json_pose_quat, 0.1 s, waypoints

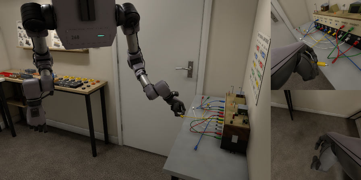R 89 -279 137, -48 -4 -87, 87 1 -49, 10, tips 15 29 108, 22 64 110, 5 43 74, -11 40 66, -27 38 59. L 215 463 82, 37 3 -93, 40 -91 13, 0, tips 14 -39 107, 21 -53 109, 5 -43 65, -12 -42 57, -27 -39 52. Base. Camera 1051 -176 646, -86 36 -35, 40 92 -3
{"right": {"position": [0.089, -0.279, 0.137], "rotation": [0.166, -0.677, -0.692, 0.188], "gripper": 0.010, "thumb": [0.015, 0.029, 0.108], "index": [0.022, 0.064, 0.110], "middle": [0.005, 0.043, 0.074], "ring": [-0.011, 0.040, 0.066], "little": [-0.027, 0.038, 0.059]}, "left": {"position": [0.215, 0.463, 0.082], "rotation": [0.026, 0.958, 0.213, 0.188], "gripper": 0.000, "thumb": [0.014, -0.039, 0.107], "index": [0.021, -0.053, 0.109], "middle": [0.005, -0.043, 0.065], "ring": [-0.012, -0.042, 0.057], "little": [-0.027, -0.039, 0.052]}, "base": [0.000, 0.000, 0.000]}

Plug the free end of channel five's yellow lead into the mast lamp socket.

{"right": {"rotation": [0.166, -0.681, -0.688, 0.186], "gripper": 0.011, "thumb": [0.015, 0.028, 0.109], "index": [0.022, 0.065, 0.110]}, "left": {"position": [0.204, 0.499, 0.101], "rotation": [0.024, 0.951, 0.256, 0.170], "thumb": [0.017, -0.046, 0.104], "index": [0.020, -0.045, 0.104], "middle": [0.005, -0.044, 0.063], "ring": [-0.012, -0.042, 0.056]}}
